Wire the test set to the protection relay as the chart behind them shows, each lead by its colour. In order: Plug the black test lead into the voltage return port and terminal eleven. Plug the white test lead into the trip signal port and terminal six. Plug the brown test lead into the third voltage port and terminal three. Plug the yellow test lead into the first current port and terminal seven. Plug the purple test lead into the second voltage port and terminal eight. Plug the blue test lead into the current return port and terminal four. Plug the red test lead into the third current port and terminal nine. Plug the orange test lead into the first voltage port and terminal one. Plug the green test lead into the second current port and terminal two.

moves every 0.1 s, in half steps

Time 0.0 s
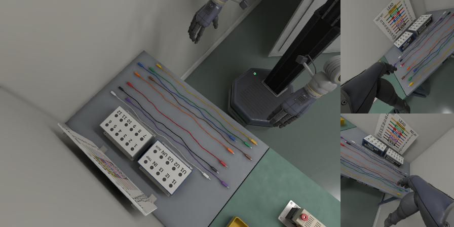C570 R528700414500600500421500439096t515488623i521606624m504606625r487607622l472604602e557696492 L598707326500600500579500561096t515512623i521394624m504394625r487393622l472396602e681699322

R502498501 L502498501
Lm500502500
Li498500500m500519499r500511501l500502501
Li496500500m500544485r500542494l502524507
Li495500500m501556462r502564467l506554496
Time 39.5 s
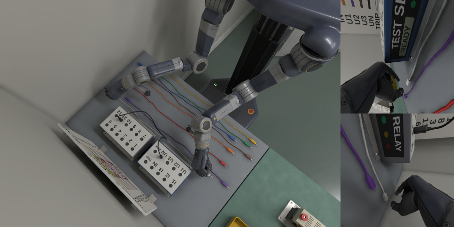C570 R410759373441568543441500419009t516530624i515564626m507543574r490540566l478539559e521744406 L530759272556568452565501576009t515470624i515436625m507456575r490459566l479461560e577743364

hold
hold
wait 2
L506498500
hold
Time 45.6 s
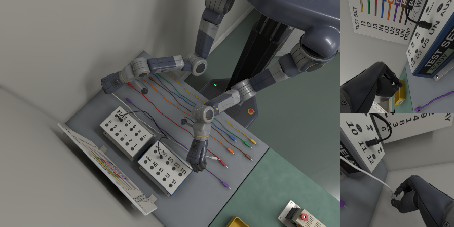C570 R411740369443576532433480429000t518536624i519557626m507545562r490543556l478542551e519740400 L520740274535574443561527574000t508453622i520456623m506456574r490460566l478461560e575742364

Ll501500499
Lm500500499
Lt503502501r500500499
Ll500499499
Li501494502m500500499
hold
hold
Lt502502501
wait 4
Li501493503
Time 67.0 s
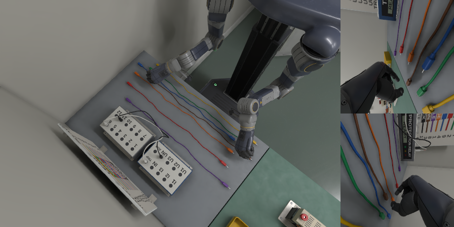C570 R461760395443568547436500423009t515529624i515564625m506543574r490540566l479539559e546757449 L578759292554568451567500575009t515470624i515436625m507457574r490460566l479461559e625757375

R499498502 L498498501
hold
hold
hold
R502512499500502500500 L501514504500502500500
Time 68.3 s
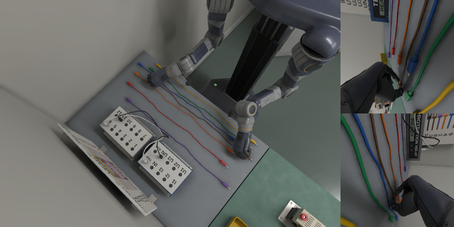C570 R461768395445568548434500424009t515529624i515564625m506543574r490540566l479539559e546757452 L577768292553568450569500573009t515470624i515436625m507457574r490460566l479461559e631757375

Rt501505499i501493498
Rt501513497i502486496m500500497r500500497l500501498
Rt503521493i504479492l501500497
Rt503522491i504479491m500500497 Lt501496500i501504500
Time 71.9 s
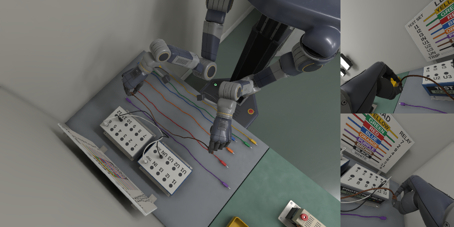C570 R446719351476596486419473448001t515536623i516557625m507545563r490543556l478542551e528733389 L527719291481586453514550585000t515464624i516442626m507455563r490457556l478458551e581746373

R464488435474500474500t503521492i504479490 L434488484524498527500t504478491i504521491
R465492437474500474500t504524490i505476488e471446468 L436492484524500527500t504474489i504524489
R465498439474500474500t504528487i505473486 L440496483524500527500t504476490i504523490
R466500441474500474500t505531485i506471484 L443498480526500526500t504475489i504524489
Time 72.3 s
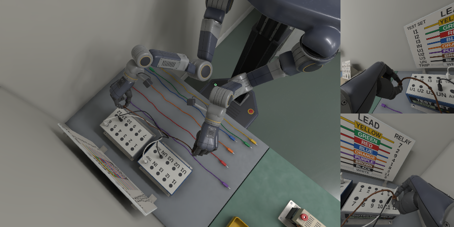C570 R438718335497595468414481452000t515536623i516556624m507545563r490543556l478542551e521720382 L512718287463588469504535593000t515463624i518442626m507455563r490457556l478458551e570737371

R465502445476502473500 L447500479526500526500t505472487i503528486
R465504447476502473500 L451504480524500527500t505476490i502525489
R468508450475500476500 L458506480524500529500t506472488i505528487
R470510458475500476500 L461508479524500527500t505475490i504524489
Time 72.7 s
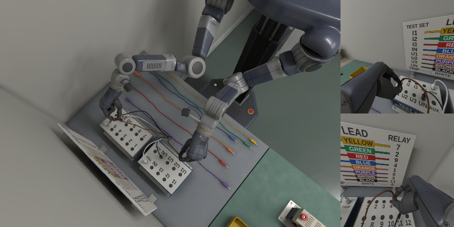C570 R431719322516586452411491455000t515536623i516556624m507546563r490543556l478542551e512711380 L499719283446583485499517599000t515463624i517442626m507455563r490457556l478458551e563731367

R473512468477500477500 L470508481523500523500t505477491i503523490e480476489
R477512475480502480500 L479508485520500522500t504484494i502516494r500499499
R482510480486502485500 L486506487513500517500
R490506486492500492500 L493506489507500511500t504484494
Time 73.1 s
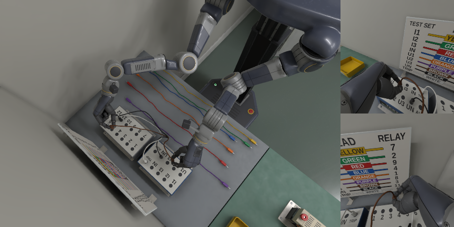C570 R426721315529575440410499456000t515536623i516556624m507546563r490543556l478542551e505706382 L493721280433574497498502600000t516463624i516442626m507455562r490457556l478458551e560727365

R497502495495500497500t503523490i504477489m500500499r499500499 L498502494
Rt502515495i503484494r499501499l500500499
R502498501t502512496i502487495 L502498501500500500500
hold
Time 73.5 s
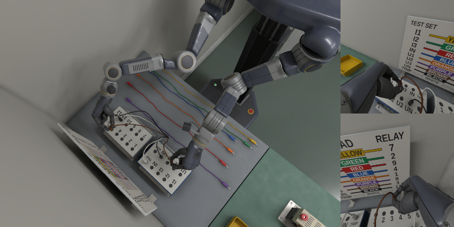C570 R425721314530573439410500456001t515536624i517557625m507545562r489544555l478542550e504705383 L492721279432573498498500600000t517463624i516442626m507455562r490457555l478458551e560727364

hold
hold
R504498501 L504500501
hold
hold
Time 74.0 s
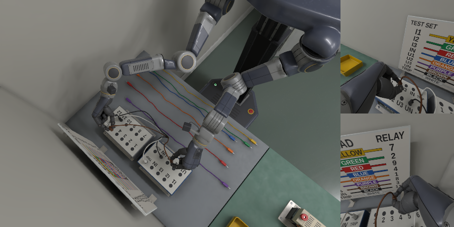C570 R425721314530573439410499456001t515535624i516557625m507545562r489544555l478542550e504705383 L492721279432573498498500600000t517463624i516442626m507455562r490457555l478458551e560727364

Lt501484494
hold
hold
hold
hold
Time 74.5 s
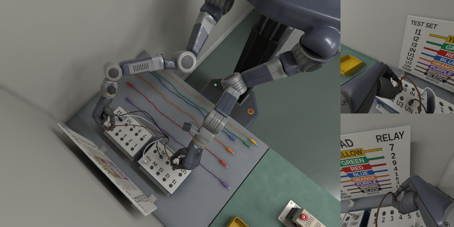C570 R425721314530573439410500456001t515535624i516557625m507545562r489544555l478542550e504705383 L492721279432573498498500600000t516463624i516442626m507455562r490457555l478458551e560727364

R516510492501500498500t503512496i502488495m500500501r500499501l501500501 L490510503
R526524481 L479524506502500499500t501485495i503516494
R525538479t503511497i502489496 L477538506t501486495i503515495
R521548484 L481548505
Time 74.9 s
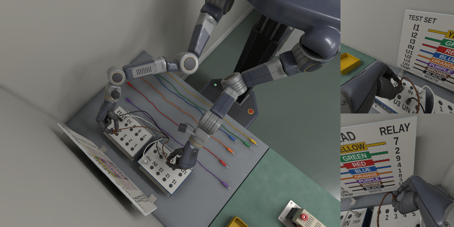C570 R429726311531573439410501456001t516535624i516557625m507545563r490543556l478542551e507708382 L488727279432573499498500600000t516463624i516442626m507455562r490457555l478458551e561727365

R516550492i501490496 L489552505
R511546495e509514502 L495546503
R506538500 L501538502
R502526501 L502528501
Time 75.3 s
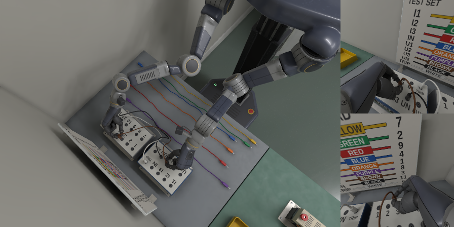C570 R431737309531573439410501456001t516535624i516557624m507545563r490543556l478542551e509712382 L486737280432573499498500600000t516463624i517441626m507455563r490457555l478458551e564731366

R502514501 L504514501
Rt500511496
hold
hold
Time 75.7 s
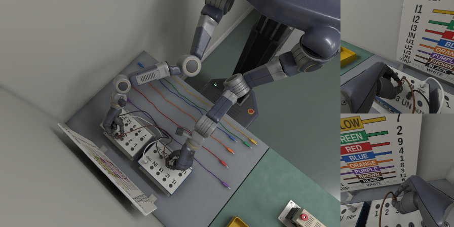C570 R431739309530573439410501456001t515535624i516557624m507545563r490543556l478542551e510713383 L486739280432573499498500600000t515463624i517441626m507455563r490457555l478458551e565732366

hold
hold
R501500502498508501500 L503500503
R501500502498514501500 L504502507499502502500t502487496i501514495
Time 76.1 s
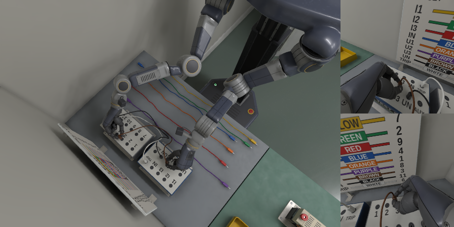C570 R431739309530573439410501457001t515535624i516557624m507545563r490543556l478542551e510714383 L486739280432573499498500600000t515463624i517441626m507455563r490457555l478458551e565732366

R502502501498510501500
R502504501 L503504503
R502506501 L502506501
R502508501 L502510501
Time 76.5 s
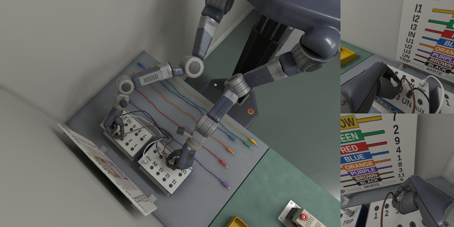C570 R430740309526573436407500462001t515535624i516557624m507545563r490543556l478542551e512715382 L487740281431573499498500600000t515463624i516442626m507455562r490457555l478458551e566734367

R503508503 L502508501
R501508504 L502506501
R501506502 L501508502
R502508501t501513496i502488496 L501510502
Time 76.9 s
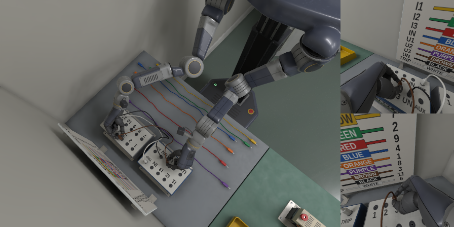C570 R430742309526573436407500462001t515535624i516557624m507545563r490543556l478542551e512716383 L487742281431572499498500600000t516463624i516442626m507455562r490457555l478458551e566734367

Rt502515495i503485495 Lt503484494i503517494
R502506501t502518493i503483493 Lt503481492i504519492
Rt502521492i503480491 Lt503478491i504522491
Rt502523491i503478490 Lt503476490i504525489
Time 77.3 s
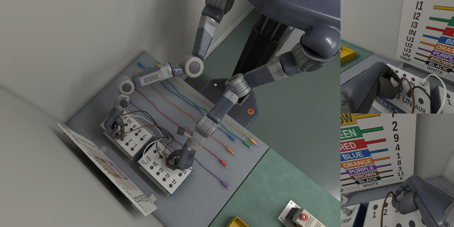C570 R430742309526573436407500462000t516536623i519557625m507545563r490543556l478542551e512716383 L487742281431572499498500600000t517463624i518442626m507455562r490457555l478458551e567734367

Rt503526489i502475488 Lt503474489i503527487
Ri497476488 Lt503473487i505528486
hold
R502506499501498502500t505532484i505468482 L501506502499500498500t504466482i507534481
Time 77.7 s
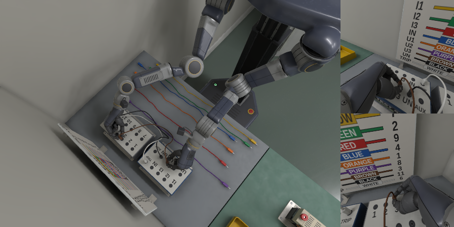C570 R430742309526573436407500462000t514537623i518557625m507545563r490543556l478542551e512716383 L487742281431572498498501600000t516462624i516442626m507455562r490457555l478458551e567734367

R502512499499496504500t505534482i505466480 L501512502498504499500t505464481i508536479
R504520499499494504500t506535482 L501518502496506499500i508537479
R504528499497492505500i507465480 L500528500493508498500t505464480
R502530501497492505500 L500528500493508498500
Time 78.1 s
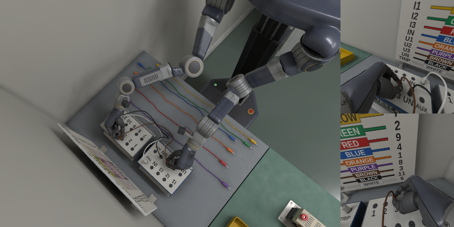C570 R430743309525572436409495459000t515537623i517557625m507545563r490543556l478542551e512717384 L487744281431572498502505600000t517462624i516442626m507455562r490457555l478458551e568736367

R504532499501494504500 L500528500
L496526501501504496500t502465481i508538478
R503524495 L496526501
hold
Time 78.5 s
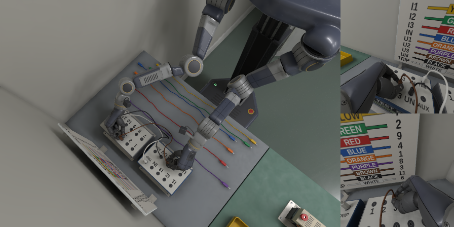C570 R430745310525573436410493457000t517538623i516557625m507545563r490543556l478542551e511718384 L487744281430572498504508600000t520461623i516442626m507455562r490457555l478458551e569737366

hold
L495526503t499466482
L495528505
L494528508
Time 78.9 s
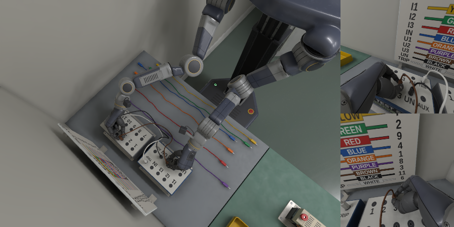C570 R430745310525573436410492457000t517538623i516557625m507545563r490543556l478542551e511718384 L487744281430572497504508600000t520461623i516442626m507455562r490457555l478458551e569737366

L492528508t501466481
L491528506
L490520503
L491520498
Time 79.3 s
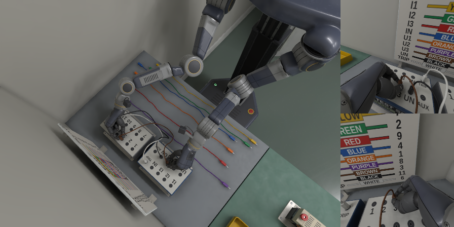C570 R430745310525573436410492457000t517538623i516558625m507545563r490543556l478542551e511718384 L486745281431572498504508600000t519461623i516442626m507455562r490457555l478458551e569737366

L495522495
L497522497
L501522498
L502522499
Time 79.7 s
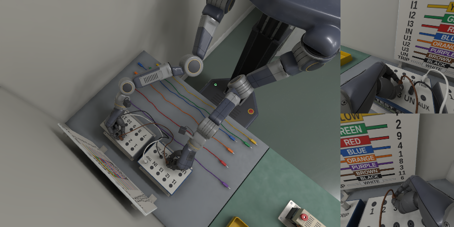C570 R430745310525572436410492457000t517538623i516557625m507545563r490543556l478542551e511718384 L487745281431572498505508600000t520462623i516442626m507455562r490457555l478458551e570737366

L502520501
L502520506
L500520508
L498520509
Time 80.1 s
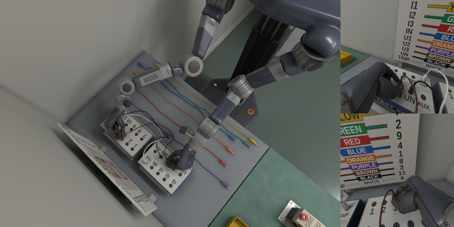C570 R430745310525572436410493457000t517537623i516557625m507545563r490543556l478542551e511718384 L487745281431572498505508600000t520461623i516442626m507455562r490457555l478458551e570738366

L494520508503500497500
L493520506
L496520501
hold
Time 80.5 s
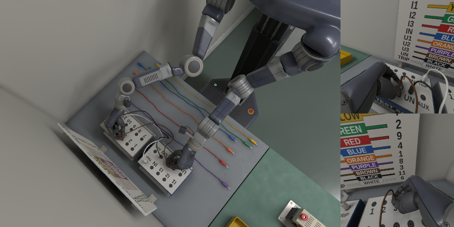C570 R430745310525573436410493457000t517537623i516557625m507545563r490543556l478542551e511718384 L487745281430572497504508600000t520461623i516442626m507455562r490457555l478458551e570738366

L496520501
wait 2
R504510499500498500500t502532484i507467482m500499501 L500510500501500498500t500481493i503521492
R502502501500500500500t500517493i503481492m500499504r500499504l500499501 L502502501500500500500t500501500i500501500
R502500501t498499500i500499499m500499508r501496506l501499505 L504502501t500501500i500498500
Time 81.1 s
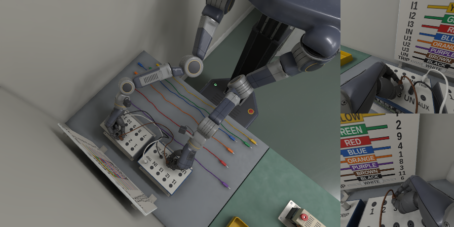C570 R430745310525572435410492457000t517537623i516557625m507545564r490543557l478542551e512718384 L487745281430572497504508600000t519463624i515441626m507455562r490457555l478458551e570738367

R503498503500500500500t498493501i499506500m499499509r500498505l501498505 L505498503t500502500i500497500
R501480512t498493501i499507500l500499505 L513480503500500500500t500502499i500496499
R499460521501500502500t498493501i499507500m500499504r500500502l500499503 L521460503498502499500t499505500i500496500m500500502r500501502l500501501e492492502
R504452524511498510500t499497500i499503500m500500502r500500502l500499504 L524452506495506487500t497506500m500503504r500502506l501503503
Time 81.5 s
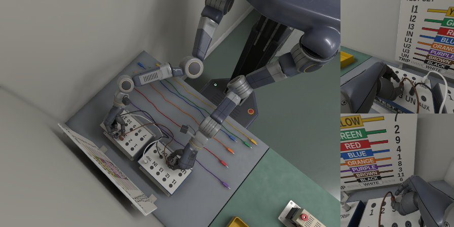C570 R430741312524573436410492457009t515530624i515563625m506543573r490540562l478540557e513718384 L489741281431572497505508600005t519466623i516437626m507455563r490457556l478459551e570738367

R508456523522494515500t500499500r500500502l500500503 L525456508491508473500t496504501i499499500m500501507r500502504l501502505
R511456526530494519500t500501500i500499500r500500502 L529458507487510466500m500500504r500502506
R515460533530496519500r500500502l501500500 L533460508487510466500m500500503r500501505l500500502
R519462541530494519500e513496493 L540462512487510466500m499499504r500501505l500499503
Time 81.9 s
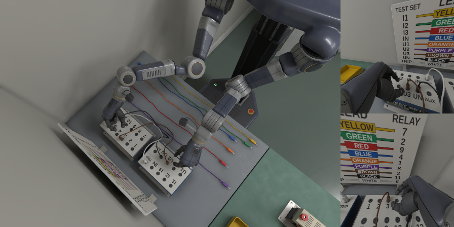C570 R431732318515586452413489452010t515529625i515564625m506544574r490540565l478540560e514717382 L496733283449586495514514598009t516470624i515436626m507457568r490460563l479461556e566734365

R521464550530494519500e513500495 L548464516487510466500r500500502l500500503
R528466559530494519500e514508498 L555466519489510466500m499499504r500500502
R532470566530494519500 L561470521489510468500m500500502
R534476574530494519500 L570474523488512468500m500500502l501500501
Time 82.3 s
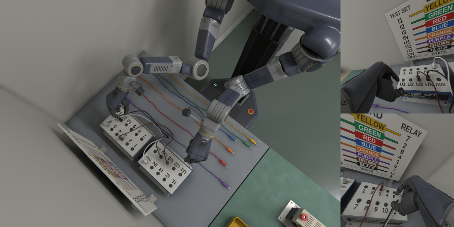C570 R435726330505596471416488447009t515530625i515564625m506544574r490540566l479539559e518719382 L506726286469595490524518595009t516470624i515436626m506456573r490460566l478461558e565733364

R536480582530494519500 L577480525487512466500
R542486588530494519500 L584486528489510466500m500500501
R545492594528494520500 L588492529489510466500
R546500596527494518500e524542527 L590498528489510468500
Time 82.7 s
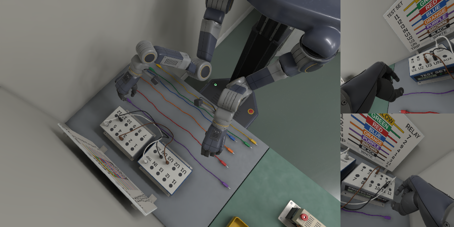C570 R444722352488599494421487440009t515530625i515564625m506544574r490540566l479539559e522727386 L527722292496598481539519590009t516470624i515436626m506456574r490460566l479461559e569737364

R544506596527494518500e522542529 L590504528490508470500
R544512596527494518500 L590510528490508470500
R544518596527494516500 L588516529490510470500
R543522594527496516500 L586522529490508471500
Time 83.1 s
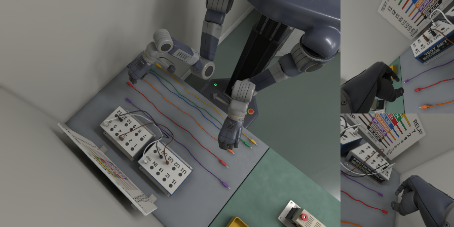C570 R453724373474596513425489435009t515530625i515564625m506544574r490540566l479539559e528738395 L547724298516595473549516586009t516470624i515436626m506456574r490460566l479461559e578744366

R543528594527496516500 L586528529490508471500e563538521
R543536592527496516500 L586534529490508471500
R542544590525496516500 L584542528490508471500
R541552584525496516500 L579550527490508470500
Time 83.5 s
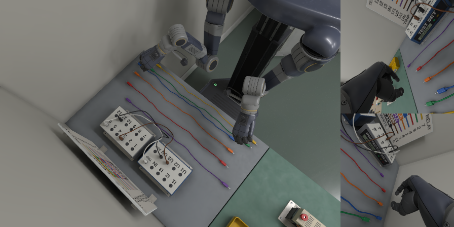C570 R462731394462587530428493431009t515530625i515564625m506544574r490540566l479539559e536751414 L567732304534587464557511581009t516470624i515436626m506456574r490460566l479461559e596753370

R539558579527496516500 L573556526490510470500
R535564569527496516500 L564564523489510472500
R528568561525496516500 L555570519490508471500
R523572548520496513500 L543574516491506475500
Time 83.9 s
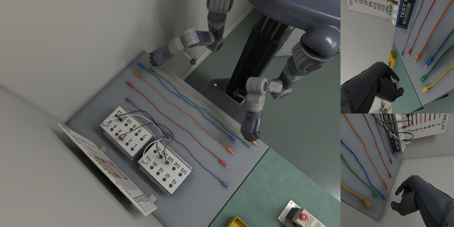C570 R469745410450574545431497427009t515530625i515564625m506544574r490540566l479539559e547757451 L582745308549574454565504576009t516470624i515436626m506456574r490460566l479461559e627757374

R517576533515496509500e530470629 L530576511494504483500
R509568520509498504500 L518564506497502490500
R504550509 L507548504
R502528501 L502528501
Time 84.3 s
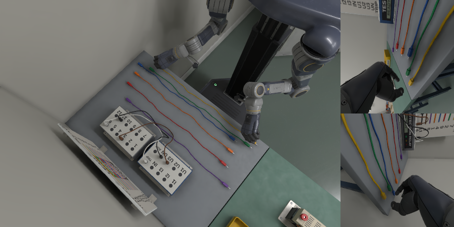C570 R471757415446569549433500426009t515530625i515564625m506544574r490540566l479539559e552751471 L586758310555568451566500575009t516470624i515436626m506456574r490460566l479461559e644754374

hold
hold
hold
hold
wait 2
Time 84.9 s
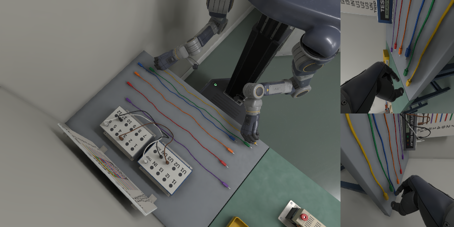C570 R471760415446569549433500426009t515530625i515564625m506544574r490540566l479539559e552751472 L586760310554568451566500575009t516470624i515436626m506456574r490460566l479461559e644753375

R499498502
hold
hold
R504512499501500502500 L499510502500504500500
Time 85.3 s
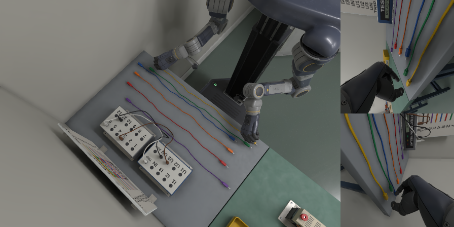C570 R470760415446569549433500426009t515530625i515564625m506544574r490540566l479539559e552751472 L586760310554568451567500575009t516470624i515436626m506456574r490460566l479461559e644753375

R504524499 L497520505500506500500
R504528501 L500526506500504500500
R502526501 L501526504500504500500
R502520501 L501522502
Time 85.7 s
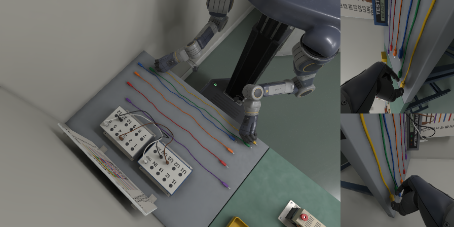C570 R471766415446568549433500426009t515530625i515564625m506544574r490540566l479539559e552750475 L586766310553568449569500572009t516470624i515436626m506456574r490460566l479461559e648752375

R502516499 L501516502
R500510500 L502510501
R501506502 L502506499
L500506500
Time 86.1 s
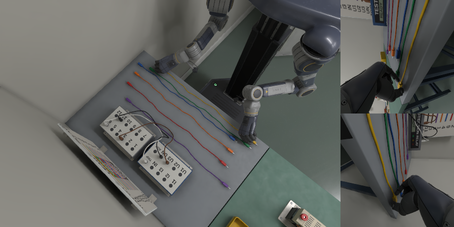C570 R471768415446568549433500426009t514530624i515564625m506544574r490540566l479539559e553749475 L586767310552568449569501572008t516470624i515437625m506456574r490460566l479461559e650751375

R502502499t501500500
Li500499500
L502502499
R502502499500500500500t501505500i500497500 Lt501496500i501504500
Ri500496500 Lt501495500
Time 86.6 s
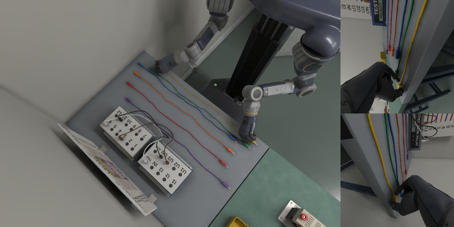C570 R471768415446568549432499426009t514530625i515564625m506544574r490540566l479539559e553749476 L586768311553568449569500572008t514470624i515437625m506456574r490460566l479461559e649751375

Rt501506500 Lt501495500i501505500
Rt501505500i501494500 Lt500495500i500506500
R501502502t501505500i501494500 Lt500495500i501507500
Rt501505500i501493500 Lt500495500i501508500
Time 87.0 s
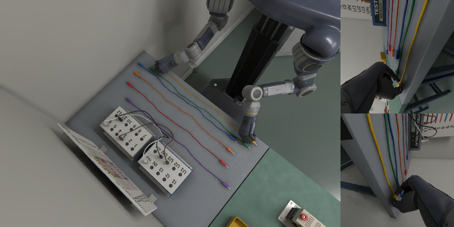C570 R471768415445568549433499426001t515536625i515561626m506544574r490540566l479539559e553749476 L585768310552568449570501572002t515465625i515440627m506456574r490460566l479461559e649751375

Rt501501499i501496499 Lt501493498i502510497r500500499
Rt502514495i503484494m500500498r500500499l500500499 Lt502480492i504522490m500500497r500500497l500500498
Rt503526488i505472487m500500497r500500497l500500497 Lt504468484i507533482
Rt504534482i507465481 Lt505466482i508535480m500500497r500500497l500500497
